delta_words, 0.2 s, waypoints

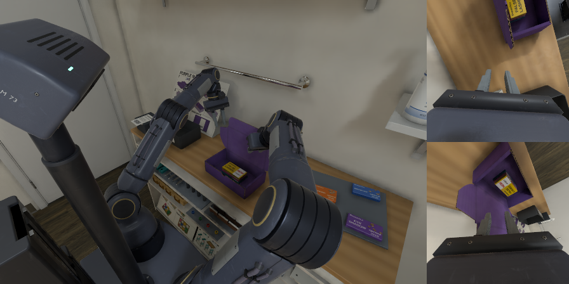R 137 464 603, -18 79 59, -98 -9 -18, 30. L 17 513 881, 18 96 -23, -93 9 -34, 30. Base. Camera 1433, -2 58 82, 100 3 0

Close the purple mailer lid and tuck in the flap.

R right 40 up 10 near 10 tipaway 4 ccw 18 L right 25 near 5 tipnear 6 ccw 12 tipleft 1 open 30 B500500500
